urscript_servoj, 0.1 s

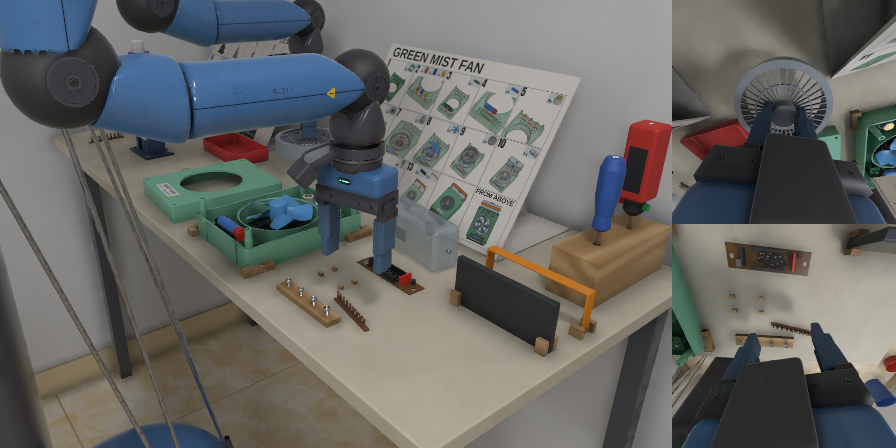R joints -9 -10 99 0 -89 -20, 365 -172 78, 0 -1 -100, 48 -88 0, 74. L joints 17 13 75 0 -88 -33, 498 341 92, 0 0 -100, -27 -96 0, 34. Torso joints 805. Base. Camera 55 -814 451, 36 83 -42, 92 -40 0
servoj([-0.1563, -0.1807, 1.7292, -0.0049, -1.5508, -0.3477]) # right
rq_move(55) # right
servoj([0.2915, 0.2316, 1.3014, 0.0024, -1.5316, -0.5676]) # left
rq_move(164) # left
set_torso([0.805])
set_base([0.000, 0.000, 0.0000])

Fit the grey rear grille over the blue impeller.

servoj([-0.1562, -0.1798, 1.7279, -0.0049, -1.5505, -0.3478]) # right
servoj([0.2508, 0.1056, 1.5355, 0.0031, -1.6426, -0.5268]) # left
rq_move(187) # left
set_base([0.000, 0.000, 0.0001])
